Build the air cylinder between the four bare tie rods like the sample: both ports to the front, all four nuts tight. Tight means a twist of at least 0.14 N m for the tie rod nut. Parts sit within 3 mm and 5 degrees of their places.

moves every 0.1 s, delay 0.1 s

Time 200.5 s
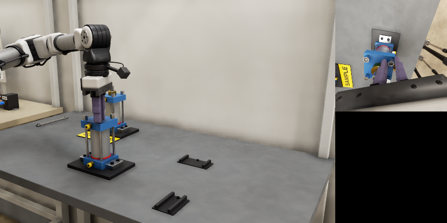C514 R448565484500600500486500401018e382519545

R501500500500438500500
R501499500500438500500
R500500500500438500500
R500500500500438500500
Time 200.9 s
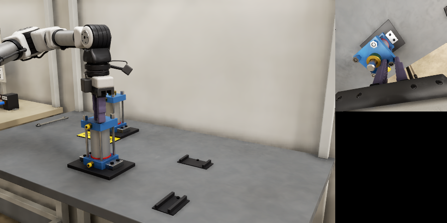C514 R448565484500600500562500421018e380512544

R500500500500438500500
R500499500500438500500
R500500500500437500500e497486496
R500500500500437500500e499494498
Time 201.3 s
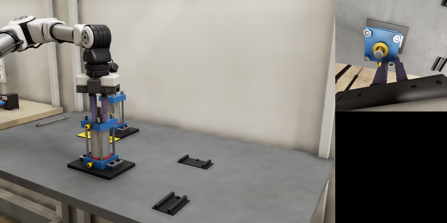C514 R448565484500600500600500497018e378503542

R500500500500438500500e500503501
R500500500500438500500e500501500
R500500499500438500500e500499500
R500500500501438500500e500499500
